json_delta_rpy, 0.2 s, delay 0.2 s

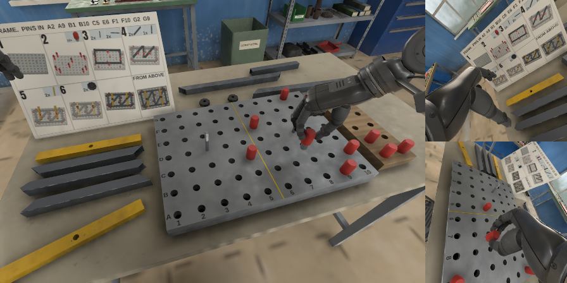R 454 -219 120, 0 -1 -100, 31 95 -1, 15, tips 14 32 124, 24 63 126, 6 62 125, -10 43 56, -22 42 51. L 458 388 232, 0 0 -100, -96 -29 0, 96, tips 15 12 123, 23 -106 124, 6 -106 125, -10 -41 66, -22 -39 60. Base. Head 0 41. Camera 140 0 442, 67 0 -74, 0 -100 0

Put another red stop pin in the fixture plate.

{"right": {"position": {"x": -22.5, "y": 41.1, "z": 0.0}, "rotation": {"roll": -0.4, "pitch": 0.4, "yaw": 5.8}, "grip": 0.00}, "left": {"position": {"x": 0.4, "y": 0.2, "z": -0.2}}}
